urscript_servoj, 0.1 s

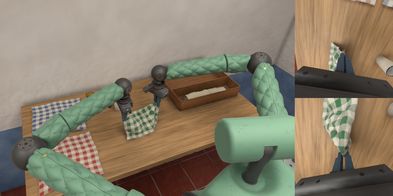R joints 108 39 -109 105 -79 79 -45, 763 -130 116, 0 0 -100, 95 31 0, 8. L joints 95 38 -91 107 94 -90 -27, 740 89 113, 0 0 -100, 99 -11 0, 2. Torso joints 536. Base. Camera -130 466 1019, 67 -40 -63, -48 -87 4
servoj([1.8926, 0.6734, -1.9001, 1.8355, -1.3712, 1.3845, -0.7842]) # right
rq_move(236) # right
servoj([1.6537, 0.6572, -1.5929, 1.8700, 1.6367, -1.5761, -0.4675]) # left
rq_move(250) # left
set_torso([0.536])
set_base([0.000, 0.000, 0.0000])

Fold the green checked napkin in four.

servoj([1.9230, 0.7034, -1.8961, 1.8781, -1.3534, 1.4023, -0.6692]) # right
rq_move(242) # right
servoj([1.6775, 0.6480, -1.5881, 1.8743, 1.6615, -1.5877, -0.4534]) # left
rq_move(246) # left
set_base([0.000, 0.000, -0.0001])
